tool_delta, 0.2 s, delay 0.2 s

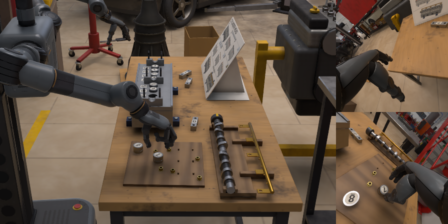R -32 783 1327, -1 100 0, 100 1 10, 44, tips 17 16 123, 26 77 124, 6 77 124, -13 40 67. L -252 721 2251, -1 100 0, -77 0 -64, 96, tips 17 13 122, 29 -106 123, 6 -107 125, -18 -107 121. Base. Camera 865, 0 45 89, 100 0 0

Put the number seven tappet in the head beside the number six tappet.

R500501509500500500499t500500500i500500500m500501500r500500500 L500500500 B500500500
